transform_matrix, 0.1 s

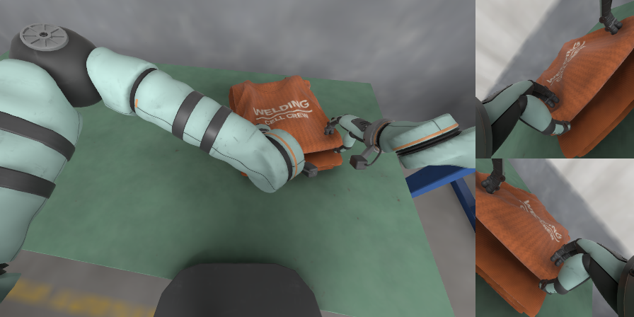R 478 -250 94, 19 5 -98, 96 20 19, 39, tips 13 13 104, 18 66 105, 3 65 105. L 451 -57 93, 19 1 -98, -98 -3 -19, 39, tips 13 -14 105, 18 -65 105, 4 -65 106. Base. Head 0 45. Camera 186 -2 470, 53 0 -85, 0 -100 0
right matrix: -0.202 0.961 0.188 0.478 0.979 0.197 0.045 -0.250 0.006 0.193 -0.981 0.094; gripper: 0.039; thumb: 0.013 0.013 0.104; index: 0.018 0.066 0.105; middle: 0.003 0.065 0.105
left matrix: 0.030 -0.982 0.186 0.451 -1.000 -0.029 0.007 -0.057 -0.002 -0.186 -0.982 0.093; gripper: 0.039; thumb: 0.013 -0.014 0.105; index: 0.018 -0.065 0.105; middle: 0.004 -0.065 0.106
base: 0.000 0.000 0.000
head: 0.001 0.786

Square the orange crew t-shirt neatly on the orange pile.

right matrix: -0.202 0.960 0.195 0.478 0.979 0.197 0.046 -0.250 0.006 0.201 -0.980 0.083; gripper: 0.040; thumb: 0.013 0.014 0.104; index: 0.018 0.065 0.105; middle: 0.004 0.065 0.105
left matrix: 0.030 -0.981 0.193 0.451 -1.000 -0.028 0.009 -0.057 -0.004 -0.194 -0.981 0.083; thumb: 0.013 -0.013 0.105
head: 0.001 0.784
